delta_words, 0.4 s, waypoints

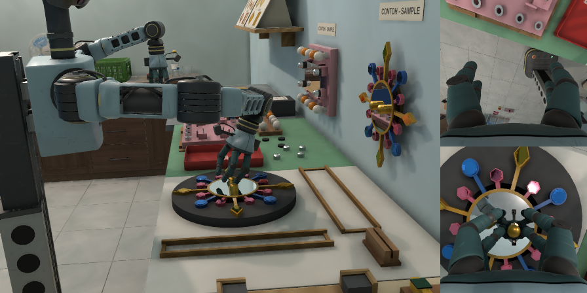R 2 427 1125, -40 90 -15, -34 0 94, 33, tips 19 -25 131, 19 24 130, -19 24 131, -19 -23 131. L -243 262 1650, 0 100 0, 34 0 -94, 112, tips 19 66 131, 19 -66 131, -19 -66 131, -19 66 131. Base. Camera 488, -1 29 96, 100 4 0

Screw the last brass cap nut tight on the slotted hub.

R right 1 up 1 near 4 ccw 15 open 2t500500500i500502500m500501500r500498500 L left 1 tipaway 0 B500500500
